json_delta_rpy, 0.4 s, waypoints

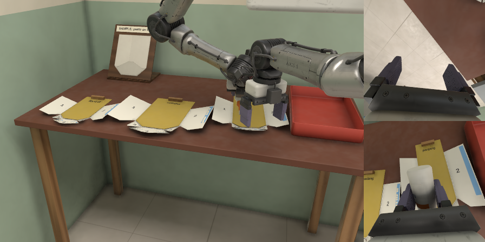R -171 -179 116, -76 -9 -64, -13 99 1, 41. L 94 -81 143, 0 0 -100, -64 77 0, 94. Base. Camera 925 -32 516, -86 -29 -43, -32 95 0

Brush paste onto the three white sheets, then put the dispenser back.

{"right": {"position": {"x": -0.5, "y": -0.7, "z": 0.4}, "grip": 0.38}, "left": {"position": {"x": -0.5, "y": -0.6, "z": 0.0}}, "base": {"forward": -0.4, "left": 4.8, "turn_left": 1.9}}
